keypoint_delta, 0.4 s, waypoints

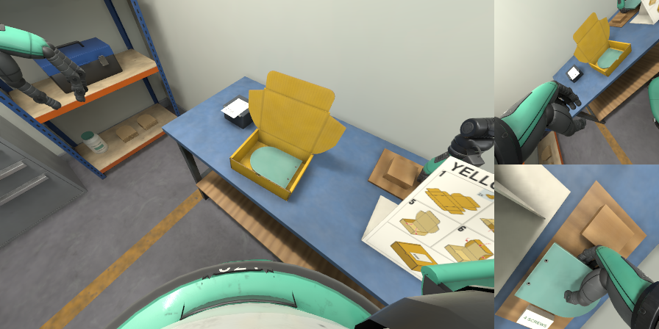R 649 511 266, 59 65 -49, -50 76 41, 60, tips 15 10 124, 21 85 126, 4 84 125, -13 85 122, -28 85 109. L -353 208 305, 0 100 0, -77 0 -64, 26, tips 15 -26 124, 21 -67 125, 4 -68 125, -13 -68 121, -27 -70 109. Base. Head -5 52. Camera 563, 0 82 58, 100 0 0

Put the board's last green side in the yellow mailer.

R493509506498497502516480486t500507500i500493500m500492500r500492500l500492500 L500500500503500503496500497t500500500i500500500m500500500r500500500l500500500 B500500500
